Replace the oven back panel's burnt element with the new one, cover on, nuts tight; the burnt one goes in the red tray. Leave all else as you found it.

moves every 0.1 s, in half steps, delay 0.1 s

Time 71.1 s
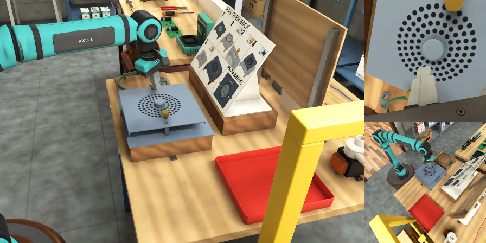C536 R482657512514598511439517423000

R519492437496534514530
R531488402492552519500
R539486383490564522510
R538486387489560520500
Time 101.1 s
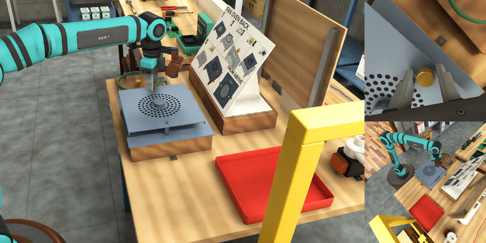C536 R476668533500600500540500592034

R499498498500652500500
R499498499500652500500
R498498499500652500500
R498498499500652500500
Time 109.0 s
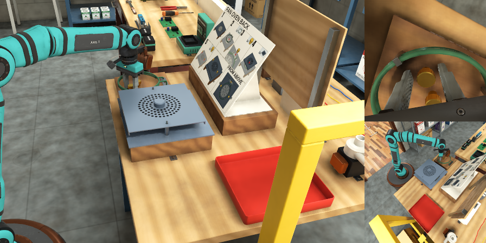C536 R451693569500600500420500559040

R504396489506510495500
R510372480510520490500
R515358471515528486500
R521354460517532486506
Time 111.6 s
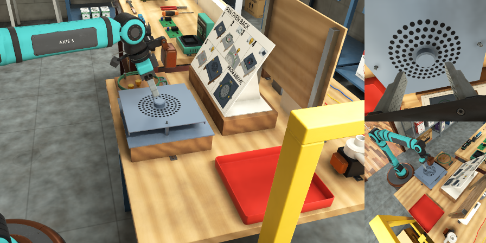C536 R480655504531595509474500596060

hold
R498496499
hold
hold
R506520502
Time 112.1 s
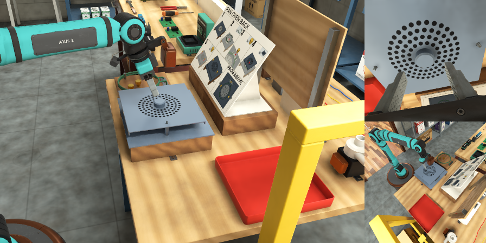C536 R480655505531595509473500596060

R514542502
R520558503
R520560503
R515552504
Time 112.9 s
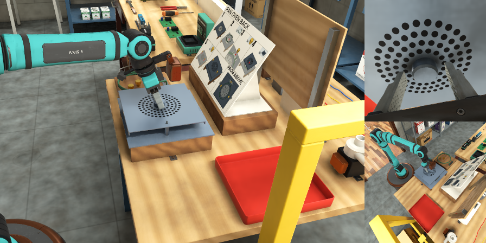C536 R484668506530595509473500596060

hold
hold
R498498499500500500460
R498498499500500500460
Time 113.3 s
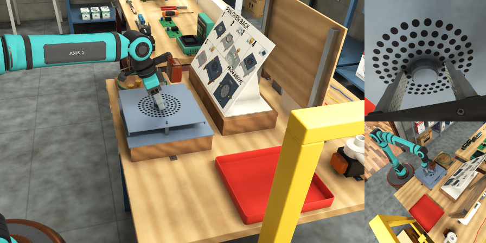C536 R485669506531595509473500596060

R498498499500500500460
R498498499500500500490
R498498499500500500490
R498498499500500500490
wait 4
R499482498
R500464492
R505444474
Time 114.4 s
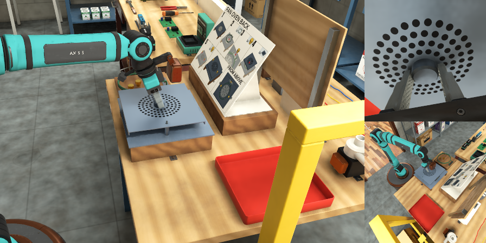C536 R485669506530595509474500596039

R508434448
R517438407
R526452376
R532472355
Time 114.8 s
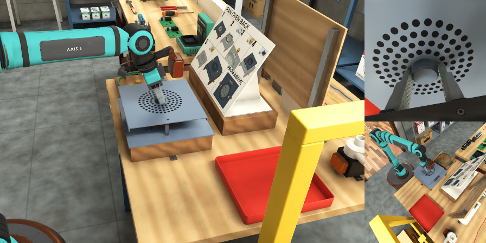C536 R486662502530595509473500596039

R535486344
R534492339
R534494339
R534494339
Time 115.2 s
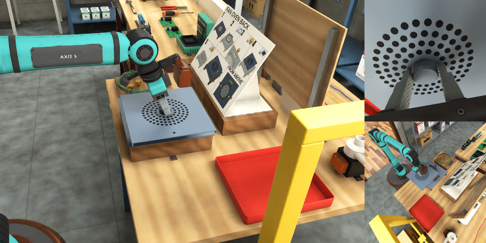C536 R492658477530595509473499596039

R534496339
R535500337
R534508341
R529540359
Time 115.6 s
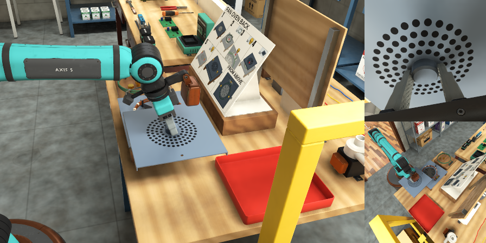C536 R497658451530595509473499596039

R524576382
R516614413
R510634441
R504628464
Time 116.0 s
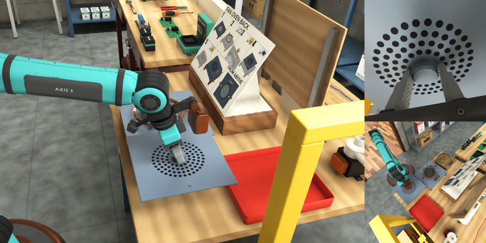C536 R502667431530595509473499596039

R500610477
R500582485
R498560491
R497542495
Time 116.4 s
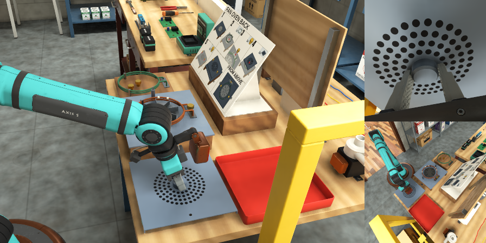C536 R503685426530595509473500596039

R496532499
R496522501
R498516501500500500519
hold
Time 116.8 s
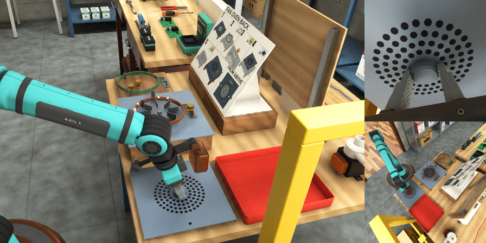C536 R503693425530595509474500596039

hold
R498500499
hold
hold
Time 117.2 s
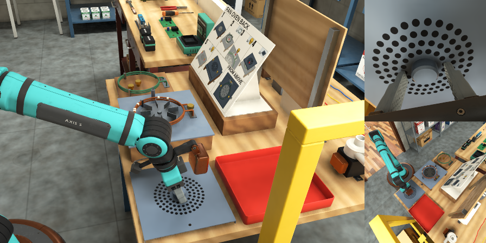C536 R503695426530595509473500596058

hold
R490468499
R482434499502506501497
R481394507510528501500
R485370519517556505496
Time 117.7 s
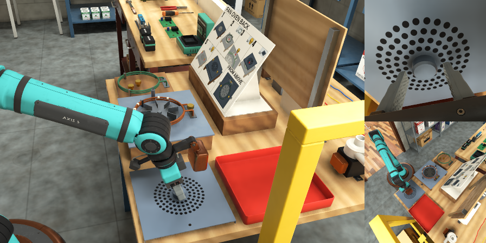C536 R503691426530595509474500597056

R497358538525580506500
R503358559531596509497
R511378590532602509500
R514406619533604509496
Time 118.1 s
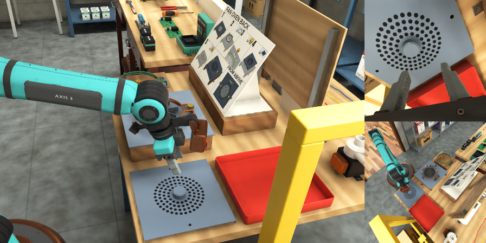C536 R502668432531595509517486598049

R519440642533604508500
R522466656534604508497
R521484663536604509500
R522492664535604510496
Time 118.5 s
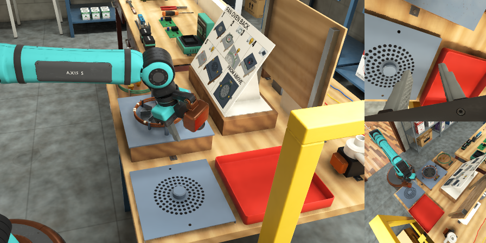C536 R505659453531595508567473569042

R519498663530604518500
R516500662525604528497
R513506662520606535500
R513508660515608537497
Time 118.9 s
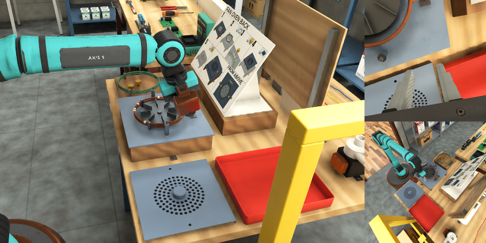C536 R509658479525597506595474517035

R513512658509606537500
R511514652504602536500
R508520627502586530500
R506522598500568523500
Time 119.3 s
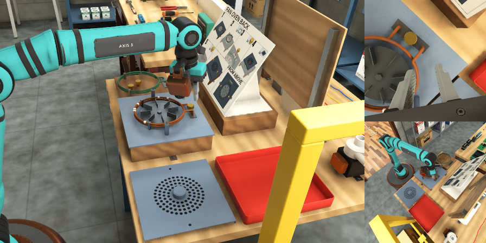C536 R511660504508600501591493460032

R502516557500544513500
R501508528500522507500
R499502508
hold
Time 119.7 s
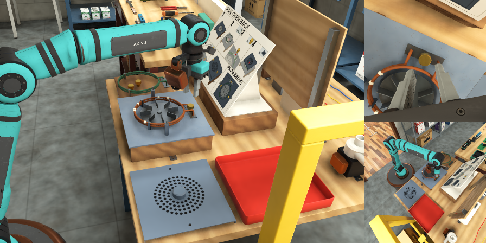C536 R512663513501600500579499439032

hold
hold
R497520500
R497542500
R497558500
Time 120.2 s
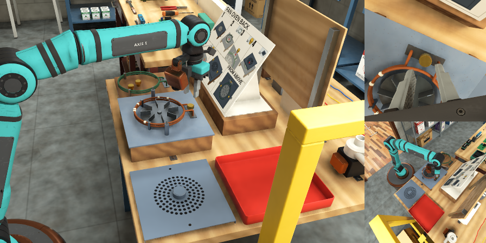C536 R512664514500600500579500439032

R497558500
R497548500
R497540500
R497528500
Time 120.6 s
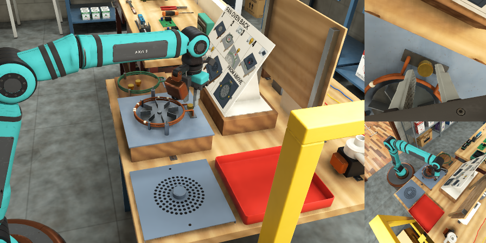C536 R512673514500600500579500439032

R497518500
hold
hold
hold
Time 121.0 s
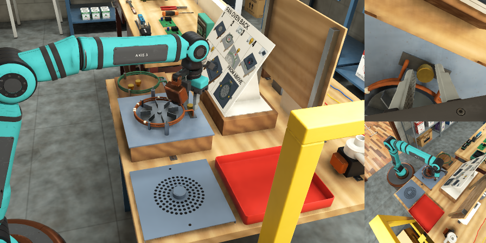C536 R512677514500600500579500439032

R497496500500500500468
hold
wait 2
R497496500500494500500
R497496500500454500500
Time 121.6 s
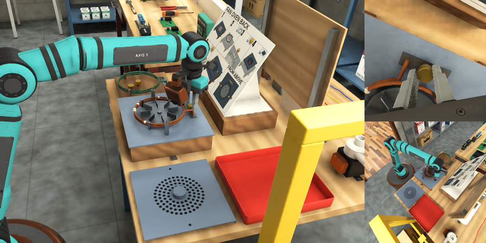C536 R512677514500600500579500439023

R497496500500408500500
R497496500500372500500
R498496501500356500500
R498498501500350500500
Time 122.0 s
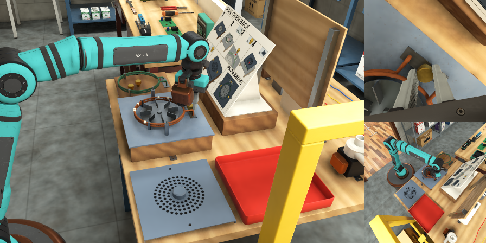C536 R512677514500600500596500472023

R498498500500348500500
R498498500500348500500
R498498499500348500500
R497498501500348500500
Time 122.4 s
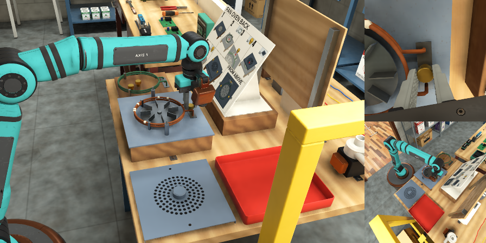C536 R512677514500600500586500552023

R497498500500348500500
R497498500500348500500
R498498501500346500500
R498498500500346500500
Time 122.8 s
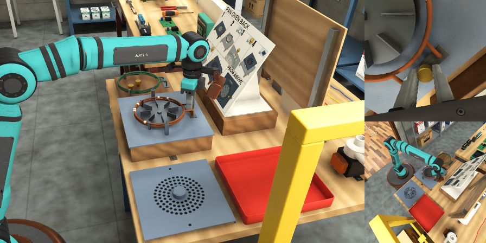C536 R512677514500600500519500598023

R498498500500348500500
R498498500500348500500
R497498501500348500500
R497498500500348500500
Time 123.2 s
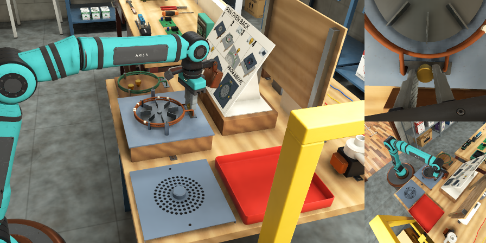C536 R512677513500600500440500580023

R498498501500348500500
R498498501500348500500
R498498501500348500500
R498498500500348500500
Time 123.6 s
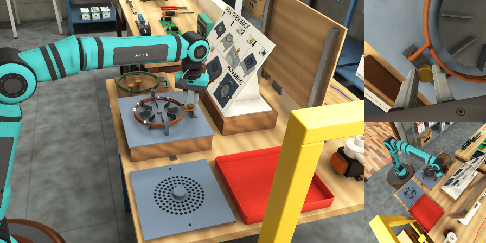C536 R512677513500600500400500509023

R498498500500348500500
R497498501500346500500
R497498501500346500500
R497498500500348500500
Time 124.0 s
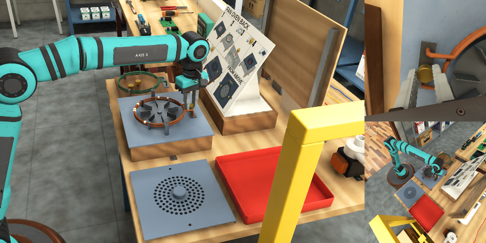C536 R512677513500600500426500432023

R498498501500356500515
R498498501500394500505
R498498500500446500500
R498498498500522500500
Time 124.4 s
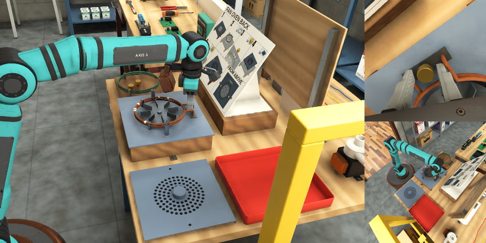C536 R512677514500600500496500400028

R496496500500586500500
R496496500500628500500
R496496500500646500500
R497498499500650500500
